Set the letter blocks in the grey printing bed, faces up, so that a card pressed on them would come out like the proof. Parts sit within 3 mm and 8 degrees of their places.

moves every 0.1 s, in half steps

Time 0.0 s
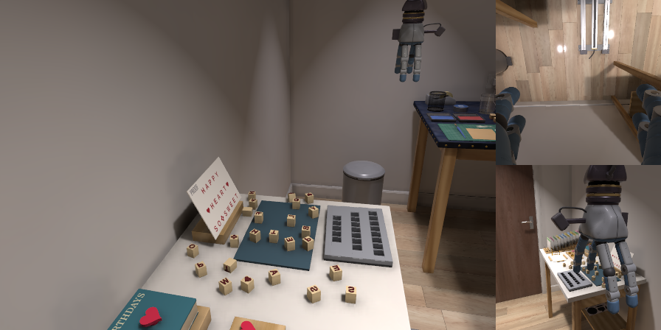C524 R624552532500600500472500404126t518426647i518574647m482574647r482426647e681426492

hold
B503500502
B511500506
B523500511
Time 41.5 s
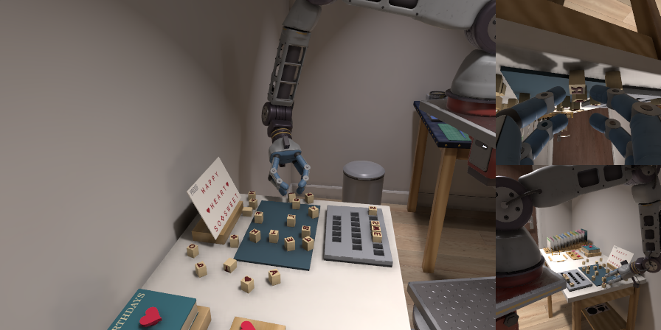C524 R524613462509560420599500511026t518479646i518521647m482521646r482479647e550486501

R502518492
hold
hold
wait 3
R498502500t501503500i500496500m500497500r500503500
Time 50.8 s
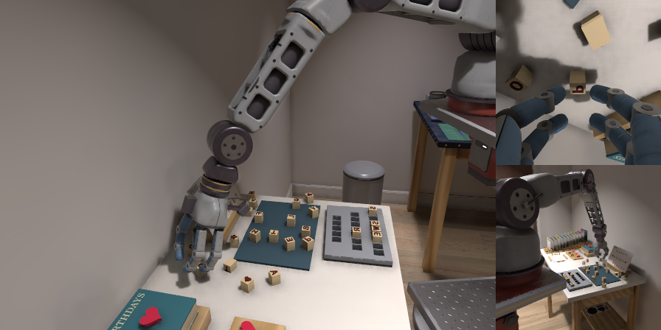C524 R465614392464591481547500412026t519479646i518521646m482520646r482479646e551492429

R500518500
R500508500
hold
hold
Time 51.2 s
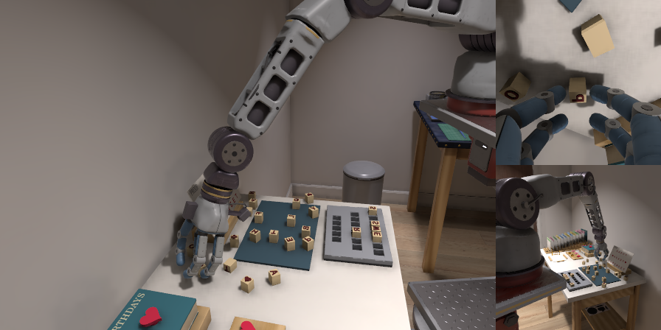C524 R465617392464591481547500412026t519479646i518521646m482520646r482479646e550493429

hold
Rt500501500i500499500m500499500r500501500
R500502500t500505500i500495500m500496500r500505500
R498500500
R498498500t500505500i500495500m500496500r500505500
R500496500t500505500i500495500m500496500r500505500
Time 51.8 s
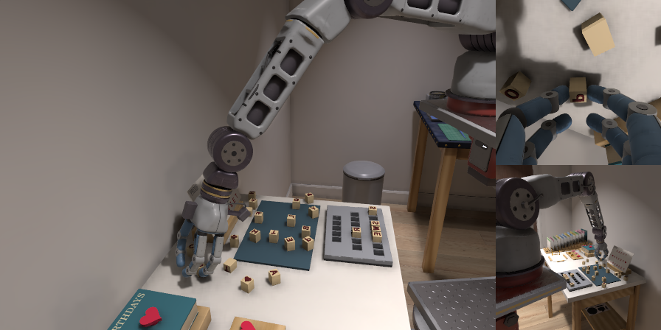C524 R465617392464591481547500412016t519484647i518516647m482516646r482485647e550494429

R502494500t500502500i500498500m500498500r500501500
R500484500t500503498i500494497m500496498r500504498
R500470500t500506497i500489495m500492497r500508496
R500456500t500509496i500487494m500489495r500511495
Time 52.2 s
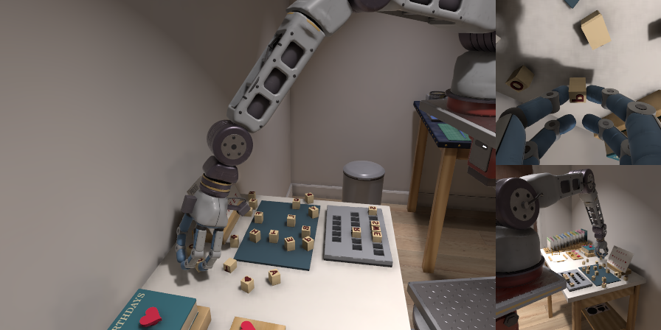C524 R465612392464591481547500412014t519485646i518515646m482510644r482491644e551491429

R502452502500502500500i500488496m500492497
R512460506500512500500t500510497i500488496
R526474509500524500500m500496499r500504499
R536480513500534500500t500509497i500487495
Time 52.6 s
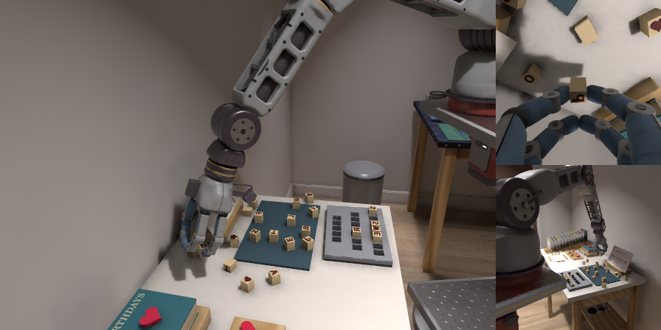C524 R468605394462591485537500407013t519486647i518515646m482507643r482494643e554482429

R543480517500540500500
R547480518500544500500
R549482518500546500500
R551482520500546500500
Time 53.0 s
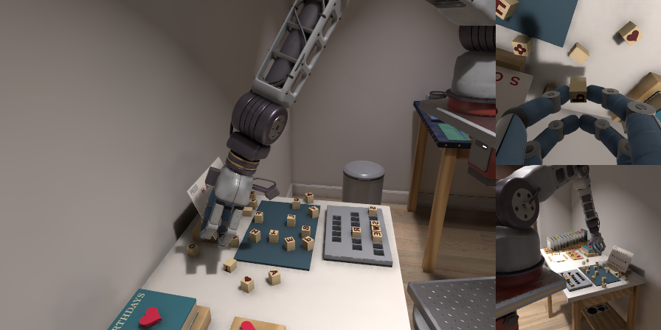C524 R478601398459591497507500400013t519486647i518515646m482507643r482494643e559473426

R553484522500548498500
R557484522500550498500
R571484528502564500500
R591486535502578500500
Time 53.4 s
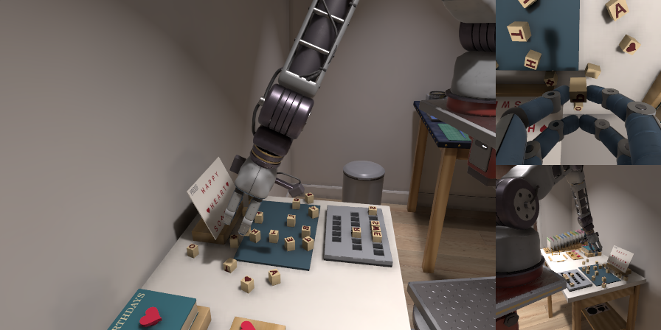C524 R491598403461591513468500405013t519486647i518515646m482507643r482494643e564466423

R605490536500588500500
R609496540500590500500
R611506540500590500500
R611512538500592498500
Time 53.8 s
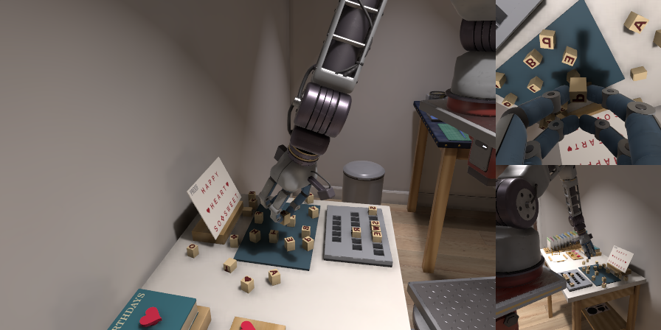C524 R513598412475591533419499441013t519486647i518515646m482507643r482494643e571460419

R611522538500592498500
R611528536500590498500
R603532532500584498500
R591532527500578498500
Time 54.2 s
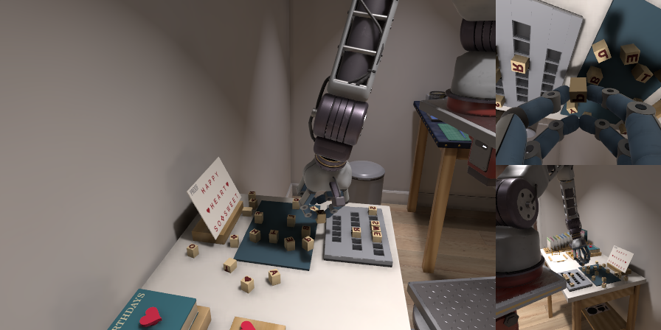C524 R536603419499591541400500498013t519486647i518515646m482507643r482494643e572461417

R569528520500562500500
R549522514500542500500
R526512507500522500500
R508506504500510498500
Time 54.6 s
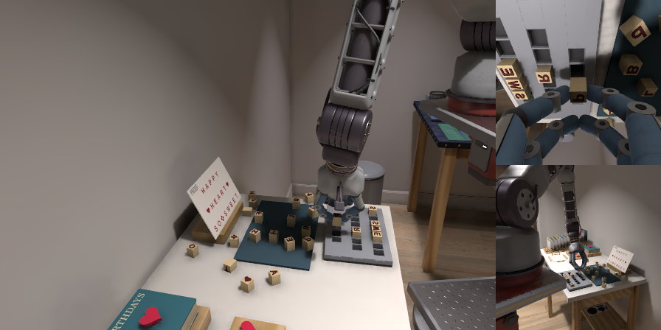C524 R545607421509591540403499524013t519486647i518515646m482507643r482494643e570463417

hold
R500500500
hold
R500506500498500498500
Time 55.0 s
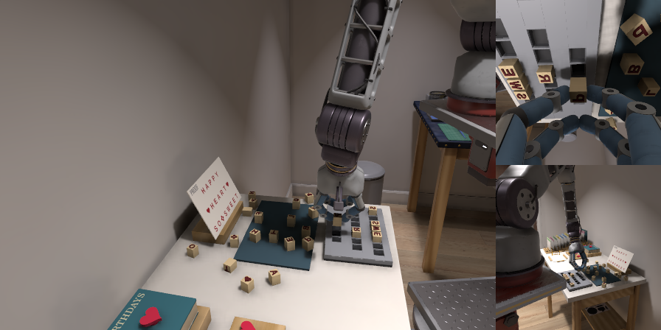C524 R545607421510591540403500525013t519486647i518515646m482507643r482494643e570463417

R500514500
R500522500498500498500
R500524500
R498524500
